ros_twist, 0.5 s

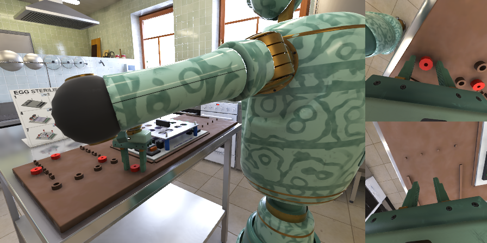R 519 -337 164, 0 0 -100, 0 100 0, 34. L 404 312 34, 0 1 -100, 92 39 0, 48. Base. Camera -41 636 323, 58 -77 -26, -80 -60 -3

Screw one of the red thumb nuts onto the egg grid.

right_twist: {linear: {x: 0.000, y: 0.000, z: 0.000}, angular: {x: 0.00, y: 0.00, z: 0.00}}
right_gripper: {position: 0.034}
left_twist: {linear: {x: -0.002, y: -0.001, z: 0.003}, angular: {x: 0.00, y: 0.00, z: 0.02}}
left_gripper: {position: 0.019}
cmd_vel: {linear: {x: 0.000, y: 0.000}, angular: {z: 0.000}}
